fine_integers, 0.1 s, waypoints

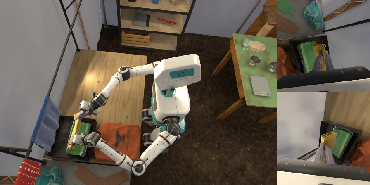R 676 108 1052, 67 21 -71, -74 10 -67, 8. L 697 280 1051, 66 -9 -75, 74 -9 67, 12. Base. Camera 341 550 2304, -7 -45 -89, -100 4 6
67561,10769,105178,-16922,17115,-4491,848,69738,27961,105091,18900,16630,6288,1173,0,0,0

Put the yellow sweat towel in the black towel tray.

70673,10611,105046,-16968,17222,-4461,650,72749,27868,104959,18922,16744,6310,902,-56,-22,3
